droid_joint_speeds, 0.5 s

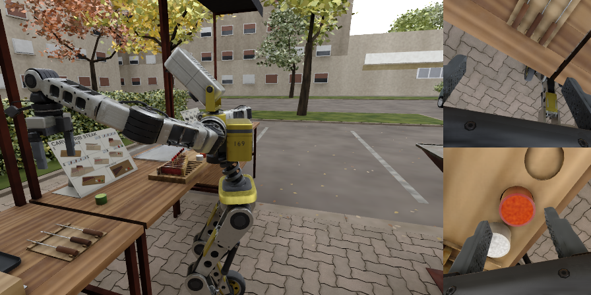R joints 88 132 -93 121 -91 85 51, 143 -532 100, 0 0 -100, -89 -46 0, 61. L joints 122 57 -100 71 -79 112 -166, 464 419 322, 0 0 -100, 0 -100 0, 110. Torso joints 395. Base. Camera -6 1061 518, 1 -97 -26, -100 -1 -1

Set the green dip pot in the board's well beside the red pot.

[-0.01, 0.01, 0.09, 0.01, 0.05, 0.06, 0.00, 0.44, 0.00, 0.00, 0.00, 0.00, 0.00, 0.00, 0.00, 0.00, 0.001, 0.000, 0.000, 0.000]
